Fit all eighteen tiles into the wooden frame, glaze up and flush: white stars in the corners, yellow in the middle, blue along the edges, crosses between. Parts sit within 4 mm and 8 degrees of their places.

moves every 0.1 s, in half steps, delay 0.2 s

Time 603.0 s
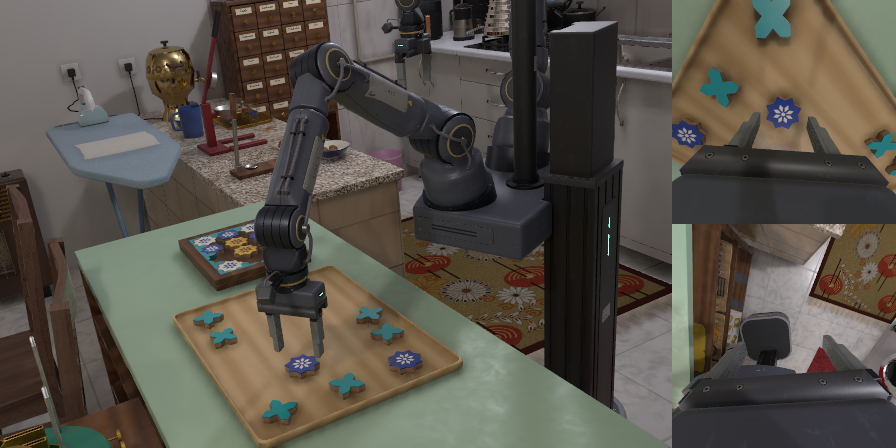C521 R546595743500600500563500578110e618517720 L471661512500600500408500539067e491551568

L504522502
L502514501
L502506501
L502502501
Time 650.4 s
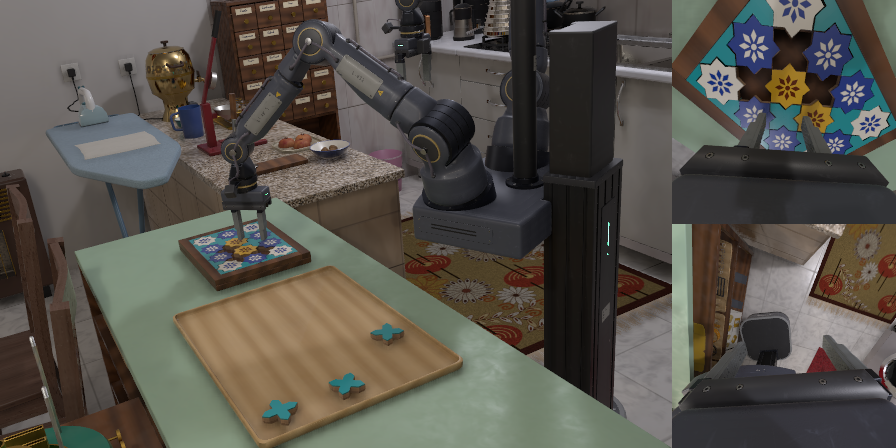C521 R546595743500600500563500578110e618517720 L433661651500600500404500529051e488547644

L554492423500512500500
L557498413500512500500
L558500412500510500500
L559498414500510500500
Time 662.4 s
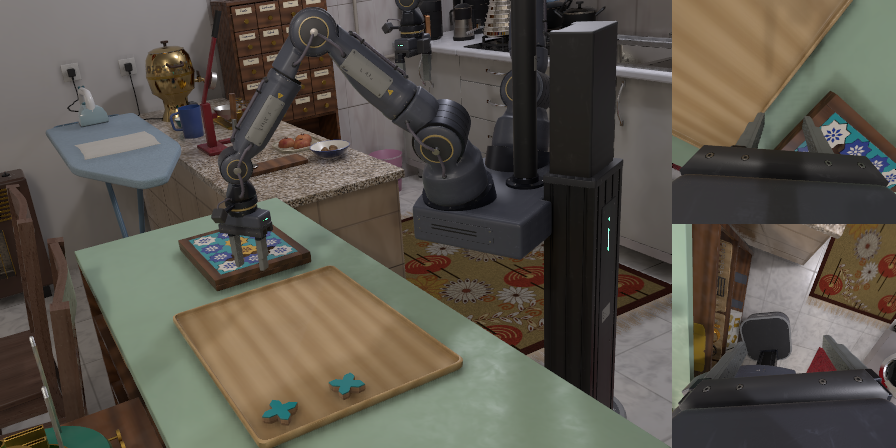C521 R546595743500600500563500578110e618517720 L440658597500600500412500548054e487537609

L548498405500514500500
L549498403500514500500
L548498405500512500500
L549498408500512500500
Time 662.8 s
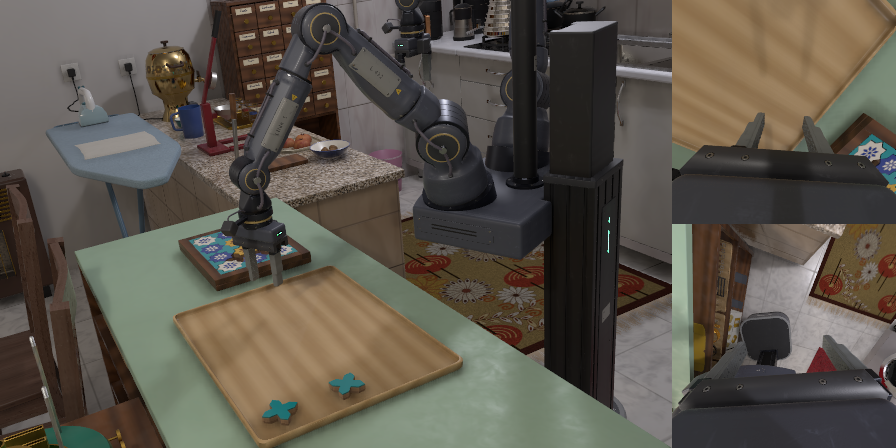C521 R546595743500600500563500578110e618517720 L451658576500600500418500557054e491535597

L550498406498514499500
L549498403498514499500
L548498405500514500500
L549498403500514500500
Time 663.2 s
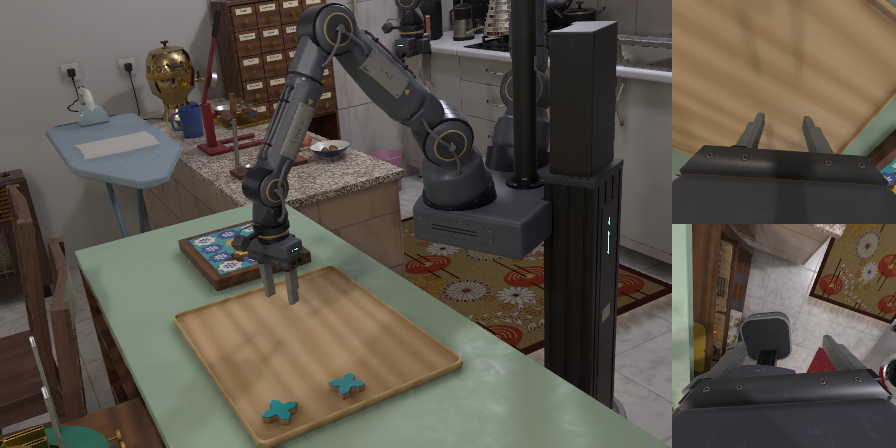C521 R546595743500600500563500578110e618517720 L461658556500600500424500565054e495535586

L550500406500512500500
L549498408500512500500
L550498406500514500500
L547498407499514502500
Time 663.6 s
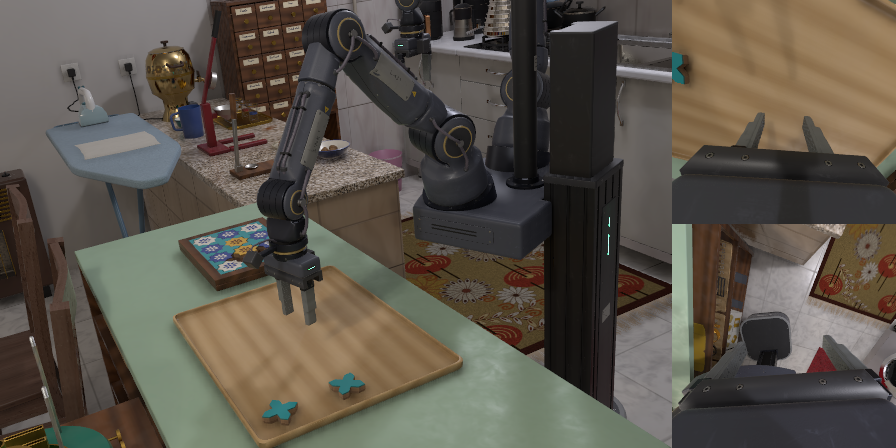C521 R546595743500600500563500578110e618517720 L470657537500600500430500572054e499538575

L550498406499514502500
L547500411500514500500
L543500418498512499500
L536502428498510499500
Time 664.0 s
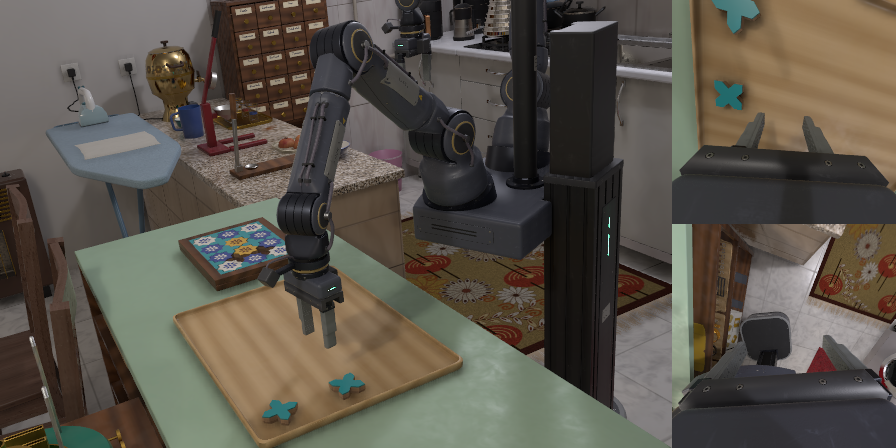C521 R546595743500600500563500578110e618517720 L481657514500600500439500579054e502543565

L531506441500508500500
L522510462
L514512476
L506508490
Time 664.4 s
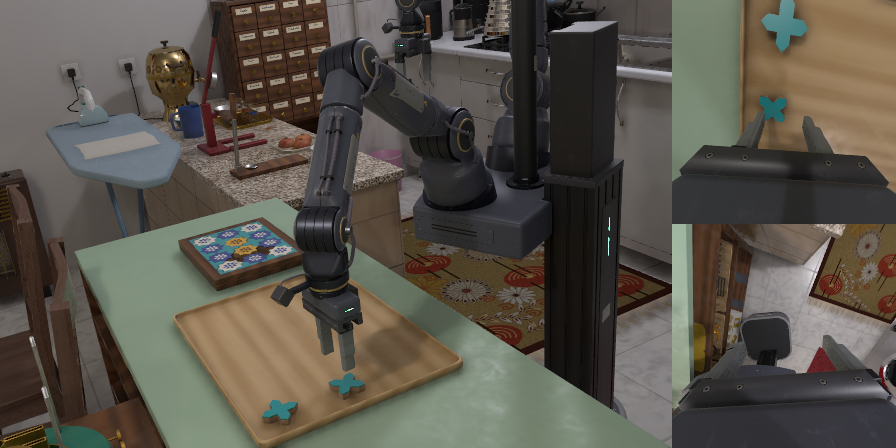C521 R546595743500600500563500578110e618517720 L489658498500600500446500584054e505550556

hold
hold
hold
hold
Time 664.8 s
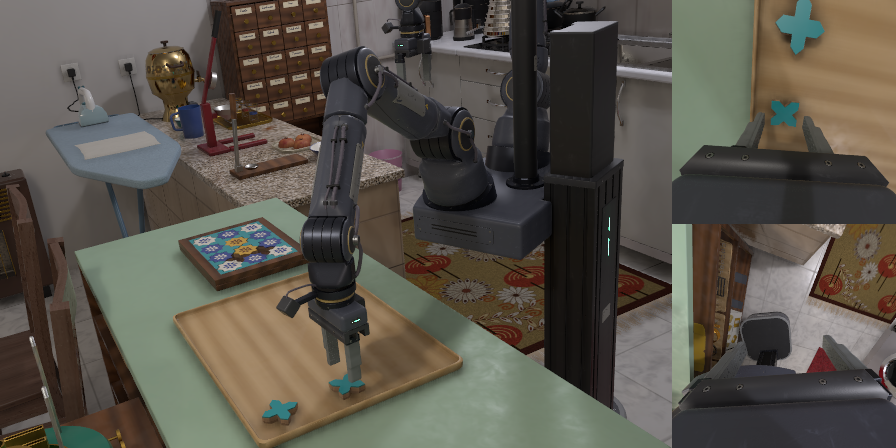C521 R546595743500600500563500578110e618517720 L490660495500600500446500584054e505552553

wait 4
L503514503
L505528504
L503530503
L502522501
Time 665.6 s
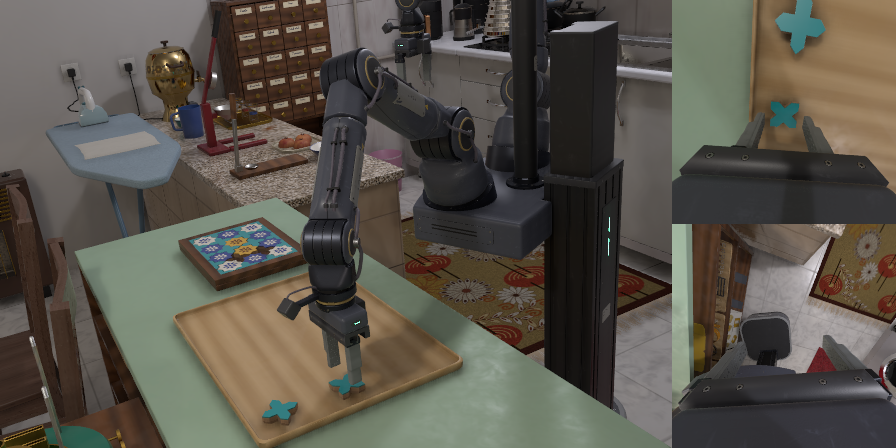C521 R546595743500600500563500578110e618517720 L491663495500600500446500584054e505553553

L502514501
L502506501
L502502501
hold
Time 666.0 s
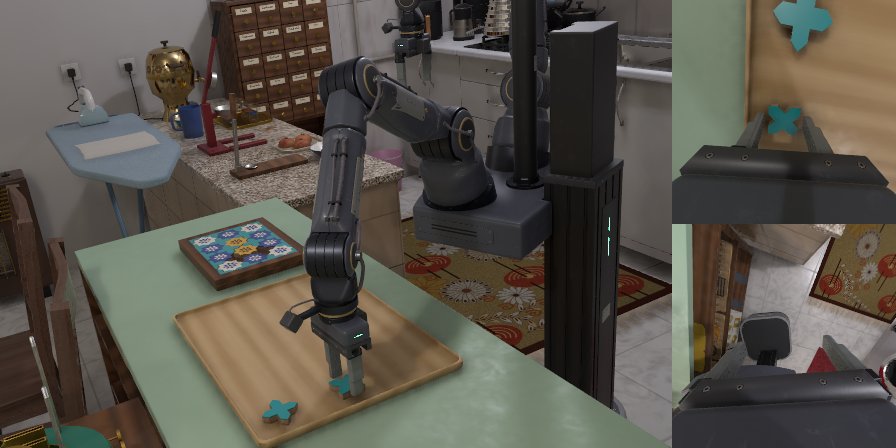C521 R546595743500600500563500578110e618517720 L491667495500600500446500584054e504556551

L502498501500498500496
hold
hold
hold
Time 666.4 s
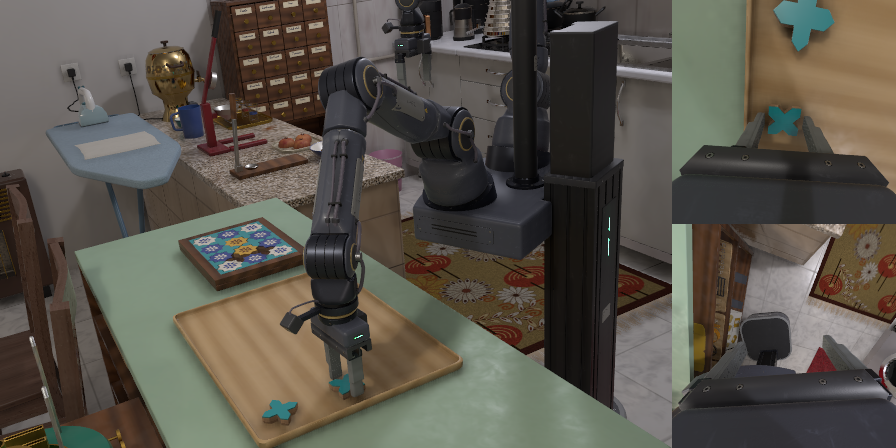C521 R546595743500600500563500578110e618517720 L491668495500600500445500584054e504556551

L502498501499500502496
hold
L502498501500500500496
L502498501
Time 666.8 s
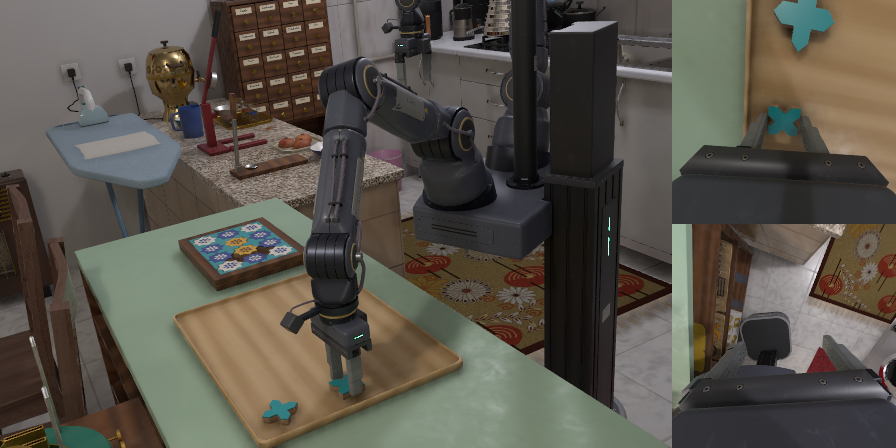C521 R546595743500600500563500578110e618517720 L491668495500600500445500584047e504556551

L502498501500500500496
hold
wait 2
L502482501
L501464503
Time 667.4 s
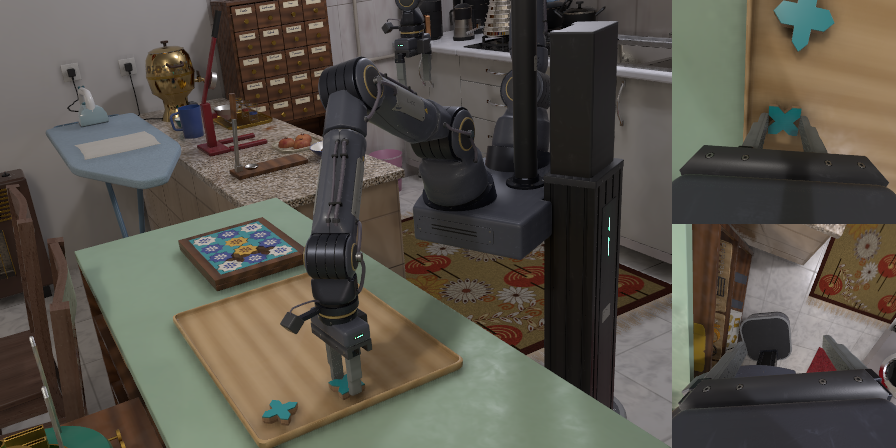C521 R546595743500600500563500578110e618517720 L491668495500600500445500584044e504556551

L497448512500498500500
L493446527500494500500
L481460557500490500500
L472480584500488500500
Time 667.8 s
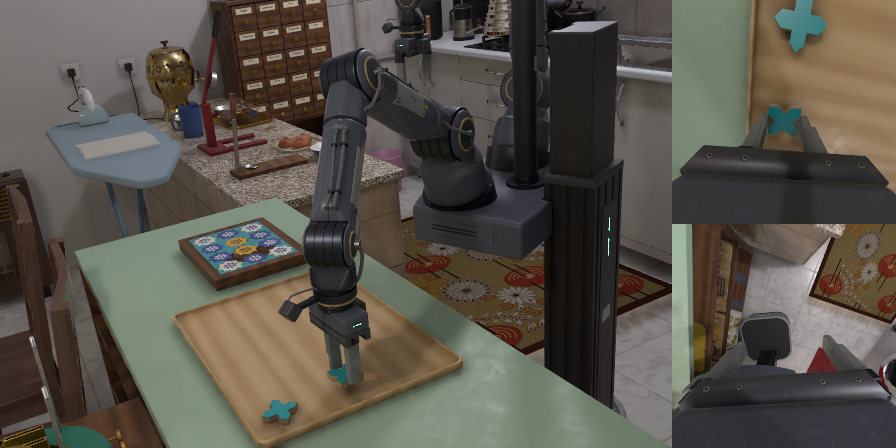C521 R546595743500600500563500578110e618517720 L490661496500600500445500583044e505552554

L467492597500486500500
L465496600500486500500
L464498602500486500500
L466498603500486500500
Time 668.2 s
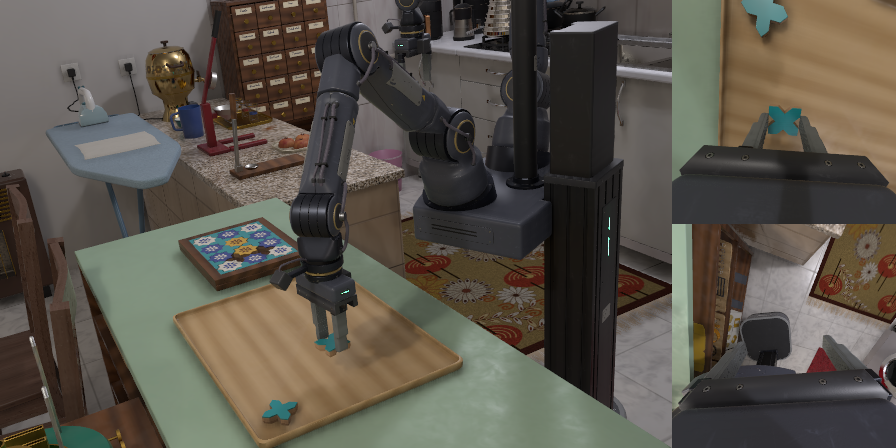C521 R546595743500600500563500578110e618517720 L485656512500600500437500578044e504542564

L466498603502486501500
L466498598503486499500
L466498598501486498500
L466500598500486500500
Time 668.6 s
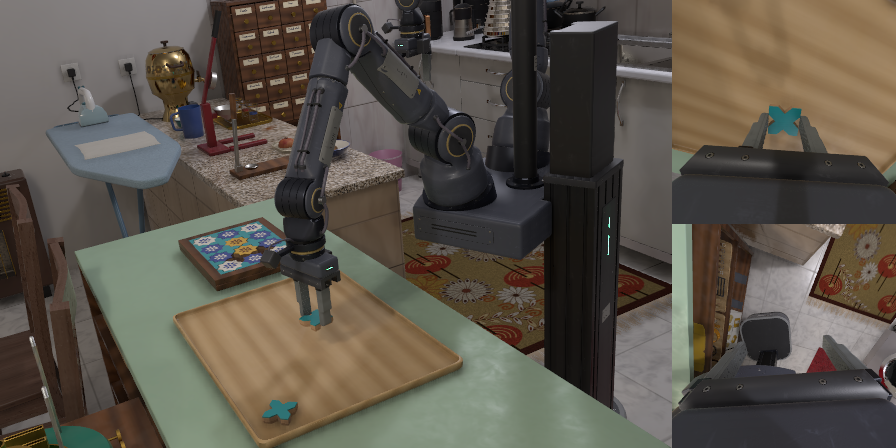C521 R546595743500600500563500578110e618517720 L477656534500600499429500571044e502535575

L465498600500486500500
L466498598502486501500
L465498600502486501500
L468498599500486500500
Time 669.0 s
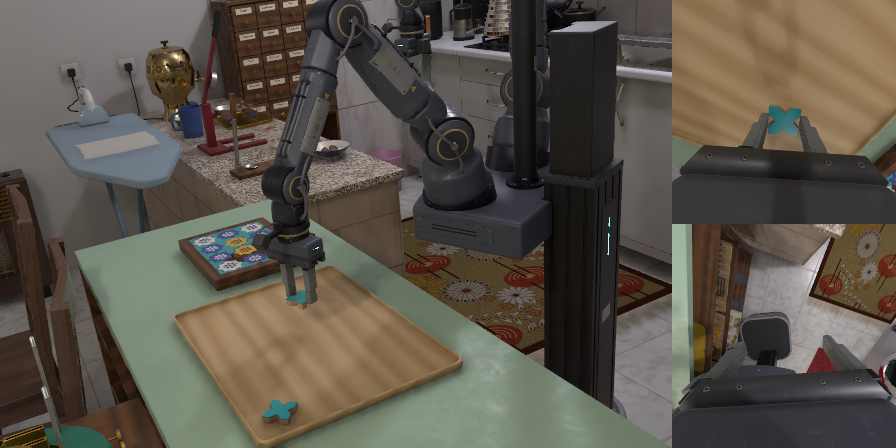C521 R546595743500600500563500578110e618517720 L469656556500600500422501563044e500532586

L468498599500486500500
L466500598502486501500
L466500598502486501500
L465498600500486500500
